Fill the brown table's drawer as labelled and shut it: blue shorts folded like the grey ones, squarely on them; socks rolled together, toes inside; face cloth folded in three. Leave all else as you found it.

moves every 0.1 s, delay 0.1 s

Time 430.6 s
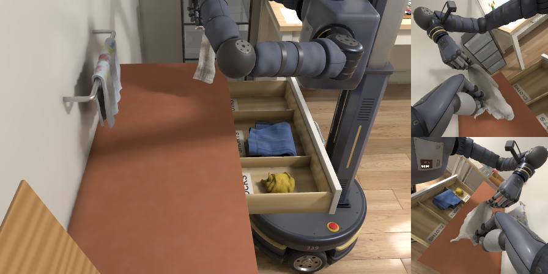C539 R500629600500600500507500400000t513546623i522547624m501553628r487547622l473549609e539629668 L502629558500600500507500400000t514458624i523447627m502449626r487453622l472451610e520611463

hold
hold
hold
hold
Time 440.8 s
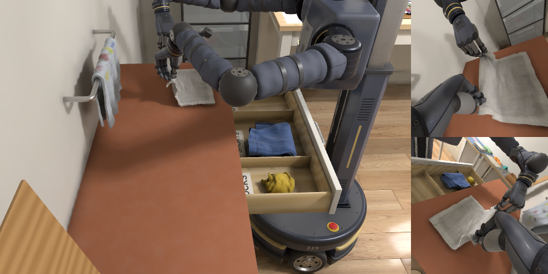C539 R469672594500600500535500406000t513546623i522547624m501553628r487547622l473549609e525643647 L473673548500600500554500416000t513451622i522452625m502448626r487453622l472451610e522627456

R487514499500506500500 L486513499500503501500
R487513499500506500500 L486513499500503501500
R486513498500506500500 L487513498500503500500
R486514499500506500500 L487512499501502500500
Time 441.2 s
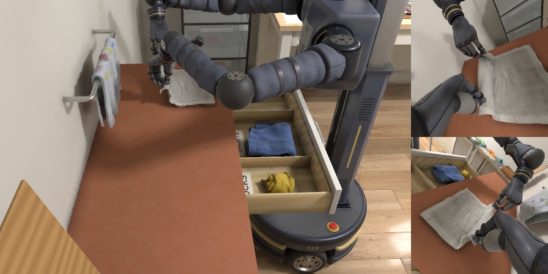C539 R463678593500600500526500403000t513546623i522546624m501554628r487547622l473549609e524645644 L467679548500600500550500414000t513451622i522452625m502448626r487453622l472451610e521631459

R487514499500507500500 L487513499500502500500
R487514499501507501500 L487512499500503500500
R487513499501507501500 L487512499500503501500
R487513498500508500500 L487512498500503501500
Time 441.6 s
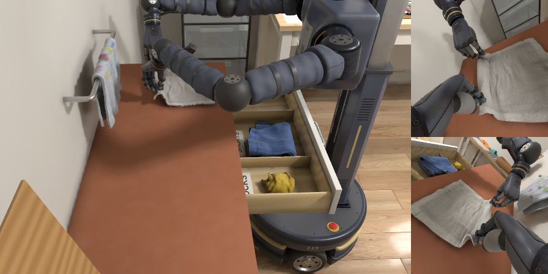C539 R457685593500600501515500401000t513546623i522546624m501554628r487547622l473549609e523646640 L461685547500600500546500411000t513450622i522452625m502448626r487453622l472451610e519636463

R487514499500508500500 L487513498500503500500
R486514499500508500500 L487513499500502500500
R487513499500508501500 L488511499500502500500
R488511499500508501500 L489510498500502500500
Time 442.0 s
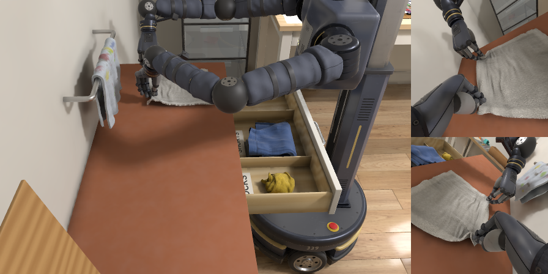C539 R451690592501600500504500400000t513546623i522546624m501554628r487547622l473549609e522647636 L456690547500600500543500410000t513450622i522452625m501448626r487453622l472451610e518639466

R491509499500506500500t508536478 L492508499500502500500
R494505499500503500500 L495505499
R497502500 L498502500
hold
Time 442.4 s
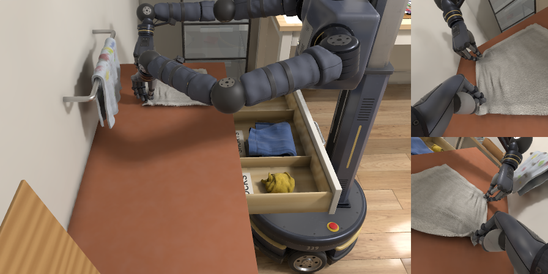C539 R448694592501600500497500400000t513547623i522546624m501554628r487547622l473549609e521648633 L453693546500600500541500409000t513450622i522452625m501448626r487453622l472451610e518641469

Rm504481490 L500500500
hold
Rm504481490
Rt506530482i497484491m502485491r500503500l499503500 Lt507474484i497517491m503511493r500497500l500497500
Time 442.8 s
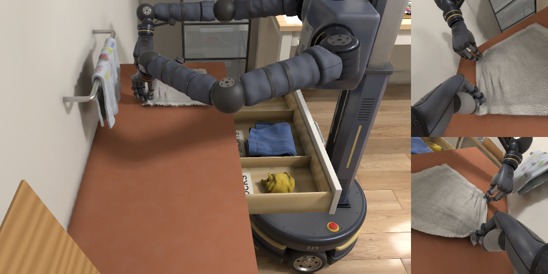C539 R448694592500600500497500400000t514547623i522547624m504555629r487547622l473549609e521648633 L452694546500600500541500409000t513450622i522452625m501448626r487453622l472451610e518641469

Rt503507495i499500498m500500497r499511501l497511501 Lt504496496i499500498m502498497r499489501l498489501
Rt502482501i500520502m500513497r499521500l499521501 Lt502521503i500480502m501487500r499479501l499477501
Rt501473503i500520501m498515497r500521500l501522500 L500499500t502528503i500478500m502480500r500478500l501478500
Rt502469503i500520501m500514497r501515499l502515499 Lt502531503m502481500
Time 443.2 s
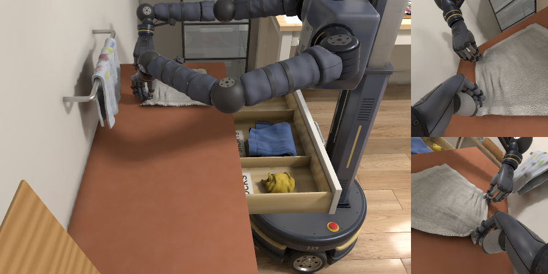C539 R448694592500600500497500400002t514542622i522556625m504562627r486561622l471564610e521648633 L452694546500600500541500409001t514457622i522443626m503441625r487439623l470436611e518641469

Rt500483501i498518499m500511498r501508499l501507499 Lt501516501i499490500m502490500r501492499l502494498
Rt500495500i498514498m500507498 Lt500505500i499496500
Rt500502500i498511498l500501500 Lm500501500
Rm501500499 Ll500499500
